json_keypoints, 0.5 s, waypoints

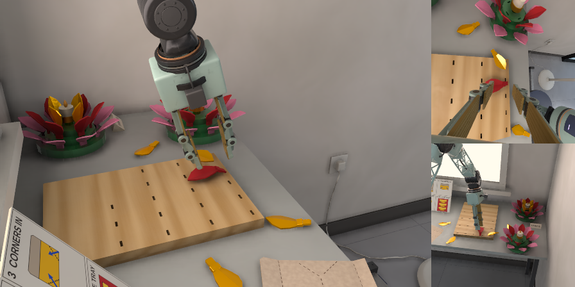R 726 127 90, -11 -33 -94, -83 -49 27, 58. Base. Camera 465 843 506, 29 -84 -46, -94 -33 0
{"arm": {"points": [738.7, 166.9, 203.0, 758.2, 146.3, 80.1, 694.0, 108.0, 100.9]}, "base": [0.0, 0.0, 0.000]}

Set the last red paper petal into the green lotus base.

{"arm": {"points": [756.2, 191.0, 196.5, 750.6, 170.2, 72.2, 719.8, 108.7, 108.1]}}
